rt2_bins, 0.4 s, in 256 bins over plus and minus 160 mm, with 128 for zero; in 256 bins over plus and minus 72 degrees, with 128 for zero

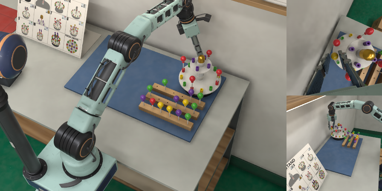R 726 -140 153, 12 -26 -96, -77 -64 8, 32. Base. Camera -441 -613 1421, 51 35 -78, 50 -87 -6

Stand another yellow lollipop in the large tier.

0 117 128 179 130 127 126 195 128 128 128
